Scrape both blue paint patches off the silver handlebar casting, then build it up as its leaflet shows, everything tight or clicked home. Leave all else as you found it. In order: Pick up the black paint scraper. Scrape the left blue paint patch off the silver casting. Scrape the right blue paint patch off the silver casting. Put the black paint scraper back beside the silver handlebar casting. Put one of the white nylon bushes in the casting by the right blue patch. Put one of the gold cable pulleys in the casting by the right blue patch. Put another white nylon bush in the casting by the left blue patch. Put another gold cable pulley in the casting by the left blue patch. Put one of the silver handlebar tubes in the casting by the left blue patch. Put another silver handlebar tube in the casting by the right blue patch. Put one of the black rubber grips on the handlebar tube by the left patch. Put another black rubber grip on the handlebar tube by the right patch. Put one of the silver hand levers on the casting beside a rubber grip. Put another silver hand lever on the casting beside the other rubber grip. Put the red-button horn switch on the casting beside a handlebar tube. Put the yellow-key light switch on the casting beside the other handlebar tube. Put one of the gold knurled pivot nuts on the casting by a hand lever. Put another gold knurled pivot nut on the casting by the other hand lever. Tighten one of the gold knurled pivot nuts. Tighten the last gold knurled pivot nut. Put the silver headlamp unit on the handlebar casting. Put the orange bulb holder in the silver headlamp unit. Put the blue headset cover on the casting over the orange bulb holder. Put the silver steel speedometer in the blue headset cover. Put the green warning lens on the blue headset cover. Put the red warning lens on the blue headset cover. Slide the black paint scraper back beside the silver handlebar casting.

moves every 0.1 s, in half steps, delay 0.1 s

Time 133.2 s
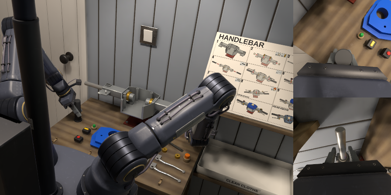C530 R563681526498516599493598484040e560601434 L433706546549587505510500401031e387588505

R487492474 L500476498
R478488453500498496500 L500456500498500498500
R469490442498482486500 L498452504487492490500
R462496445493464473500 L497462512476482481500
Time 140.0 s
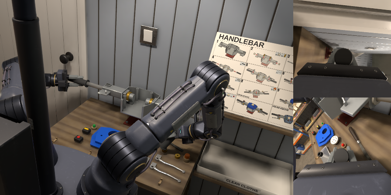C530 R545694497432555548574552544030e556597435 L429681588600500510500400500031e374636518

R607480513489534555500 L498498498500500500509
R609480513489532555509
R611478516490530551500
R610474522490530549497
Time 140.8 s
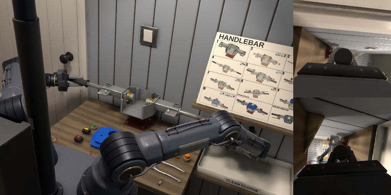C530 R589685506433514573528596507029e571631430 L430681588600500510500400500032e374636518

R522478537493520539497
R494484530496514530496
R488490519498508518500
R493498505499502506509
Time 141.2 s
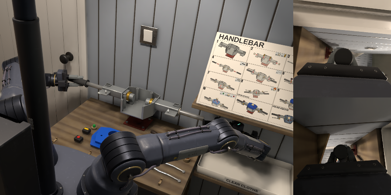C530 R593681514441500581501600500029e571640430 L429681588600500510500400500032e374636518

hold
R498498498500500500497
hold
hold
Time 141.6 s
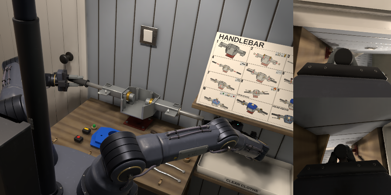C530 R593681514441500581500600500027e571639431 L429681588600500510500400500032e374636518

R498498498500500498496
R498498498500500500509
R498496500500500500500
R498496500500500500497
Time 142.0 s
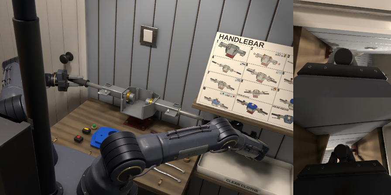C530 R593681514441500581500600500025e571639431 L429681588600500510500400500032e374636518

R498498498
hold
R498498498500500500509
hold
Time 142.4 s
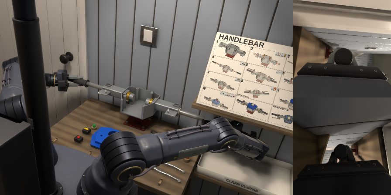C530 R592681514441500581500600499025e571639431 L429681588600500510500400500032e374636518

R496496498502500500497
R496496498502500500496
R498496498500500500509
R500498498500500500509
R498498498500500500509
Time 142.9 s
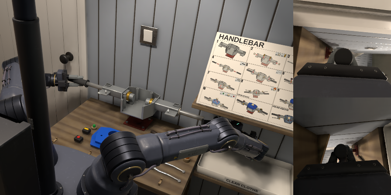C530 R592681514441500581500600500026e571639430 L429681588600500510500400500032e374636518

R498498498500500500497
hold
hold
R507498489500510500509 L526498485
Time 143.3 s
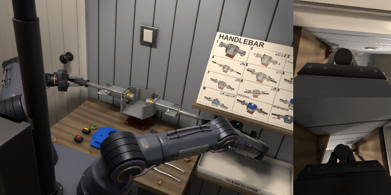C530 R592681514441500581500600500026e571639430 L429681588600500510500400500032e374636518

R515498478500520500509e506456483 L552498474
R520496470500524500500 L562496469
R518496472500522500497 L562496471e520472504
R517496474500522500500 L560498471e524474505
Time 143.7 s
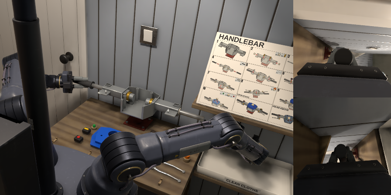C530 R595681510452500588500600500025e572631427 L439681584600500510500400500032e375631518

R517498474500522500500 L558500471
R510498483498514500509 L547498476
R503498494498504500497 L530498484
L515498492
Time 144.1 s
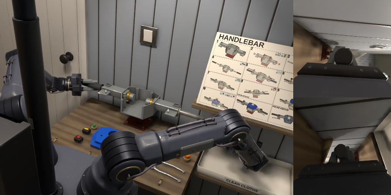C530 R599681505465500594499600500025e573624421 L451681578600500510500400500032e379625519

R498498498500498500496 L507498495500502500509
R498498498500498500509 L507498495
hold
hold
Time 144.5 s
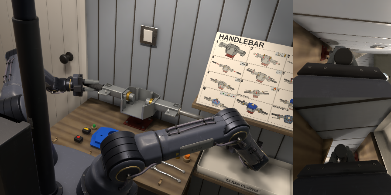C530 R599680506464501593500600499024e573624422 L452681578600500510500400500032e379625519

hold
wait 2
R500500498502500500496
R500500496502502500509 L509498493
R504500497500504500500 L520498488
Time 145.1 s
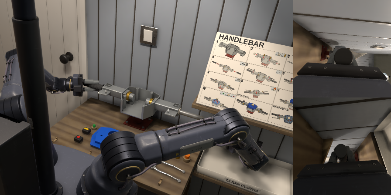C530 R598681506464500593500600500025e573624421 L452681578600500510500400500032e379625519

R508498497500506500500 L530498486
R512498503 L530498486
R511500509
R507500507500500500509 L526498487
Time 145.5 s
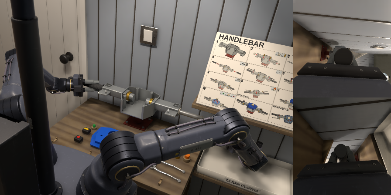C530 R600680506467500594500600500025e573624421 L452681578600500510500400500032e379624519

L524498487
R502498496502500500509 L513498492
L504498497
L502498498
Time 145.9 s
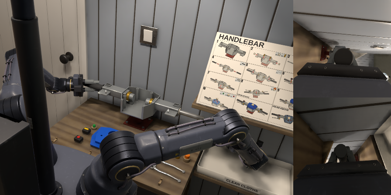C530 R601680507467500594500600500026e573625422 L452681577600500510500400500032e379625519

R500500498500500500509
hold
hold
R498498498
R498498498500500500509
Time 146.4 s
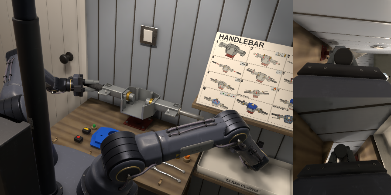C530 R601681507467500594500600500026e573625422 L452681578600500509500400500032e379625519

L504498497500500500516
hold
hold
hold
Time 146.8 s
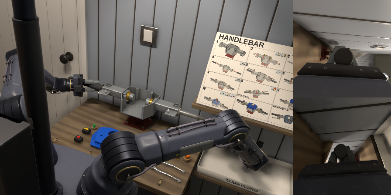C530 R601681507467500594500600500026e573625422 L452681578600500510500400500036e379625519

L504498497
hold
L492498487
L470498468
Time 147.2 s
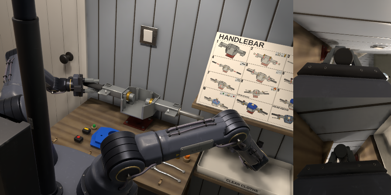C530 R601681507467500594500600500026e573625422 L452681577600500509500400500048e379624519

L453496458498502500500
L453496458492504501500
L469494454484506502500
L489486444475510503500
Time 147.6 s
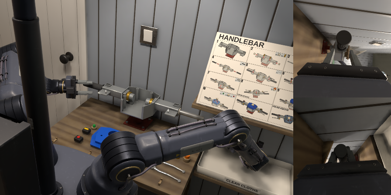C530 R601681507467500594500600500026e573625422 L443680568600501507501400506048e373619515

R500498498500500500509 L503478428468516502497
L511472411463520504500
L515466397459522505500e514442484
L515464395457524505500e518444482
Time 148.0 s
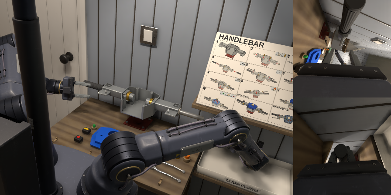C530 R601681507467500594500600500026e573625422 L445675549600504493506406533045e373607512

L515466395455526505497
L515466393457526507500
L515466395459526507497
L516468401461526505500
